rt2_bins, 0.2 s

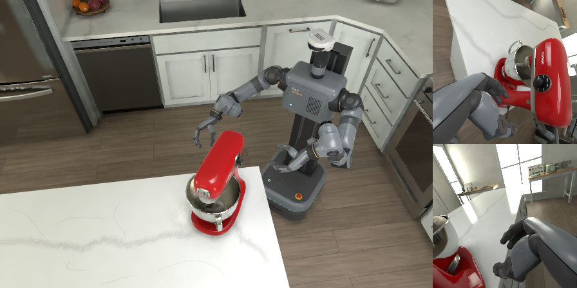R 663 -260 1061, 58 50 -65, 64 -76 -1, 40, tips 17 19 124, 26 75 125, 6 75 125, -15 75 121. L 638 88 1202, -7 -96 -25, -70 -13 70, 50, tips 16 -13 123, 27 -80 125, 6 -80 125, -16 -80 121. Base. Camera 1445 397 2255, -52 -39 -76, -58 81 -2

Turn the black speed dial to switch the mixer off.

1 128 128 128 128 128 128 149 128 128 128 128 128 128 128 128 128 128 128 128 128 128 128 128 128 128 122 128 128 128 128 128 128 128 128 128 128 128 128 128 128 128
